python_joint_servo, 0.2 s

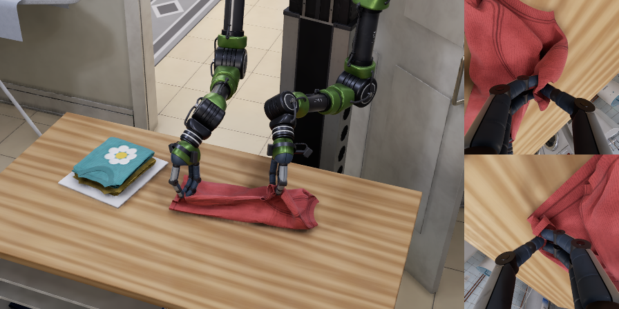R joints -21 11 87 -34 -50 -125, 644 -63 58, 33 11 -94, -89 35 -27, 0, tips 0 -4 146, 12 8 146, -12 8 146. L joints -16 -4 112 -45 -68 -121, 542 188 101, 33 11 -94, 73 60 33, 0, tips 0 5 140, 12 -8 144, -12 -9 144. Torso joints 674. Base. Camera 1895 840 1293, -70 -41 -58, -52 86 1
right.servo_j([-0.359, 0.195, 1.525, -0.587, -0.881, -2.177])
right.gripper.move(0.000)
right.move_thumb(0.000, -0.004, 0.146)
right.move_index(0.012, 0.008, 0.146)
right.move_middle(-0.012, 0.008, 0.146)
left.servo_j([-0.288, -0.072, 1.953, -0.784, -1.179, -2.105])
left.gripper.move(0.000)
left.move_thumb(0.000, 0.005, 0.140)
left.move_index(0.012, -0.008, 0.144)
left.move_middle(-0.012, -0.009, 0.144)
torso.move(0.674)
base.move(0.000, 0.000, 0.000)

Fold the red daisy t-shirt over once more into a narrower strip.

right.servo_j([-0.362, 0.111, 1.579, -0.650, -0.793, -2.088])
right.move_thumb(0.000, 0.029, 0.122)
right.move_index(0.012, -0.017, 0.132)
right.move_middle(-0.012, -0.018, 0.132)
left.servo_j([-0.366, -0.189, 1.979, -0.911, -1.109, -1.956])
left.move_thumb(0.000, -0.014, 0.129)
left.move_index(0.012, 0.010, 0.134)
left.move_middle(-0.012, 0.011, 0.135)
